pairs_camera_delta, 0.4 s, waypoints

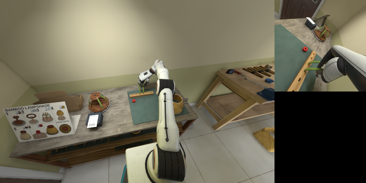R 65 -63 1045, -6 63 77, -98 11 -17, 0, tips 22 51 176, 23 79 178, 9 62 101, -14 57 90, -30 56 81. Base. Camera 823, 0 -71 -71

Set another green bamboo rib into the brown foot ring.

position x=+0 y=-15 z=-18 thumb thumb_x=+0 thumb_y=+10 thumb_z=-3 index index_x=+2 index_y=-9 index_z=-3 middle middle_x=+0 middle_y=+0 middle_z=-7 ring ring_x=+0 ring_y=+1 ring_z=-7 little little_x=+1 little_y=+2 little_z=-5 | base forward=+0 left=+0 turn_left=+0.0
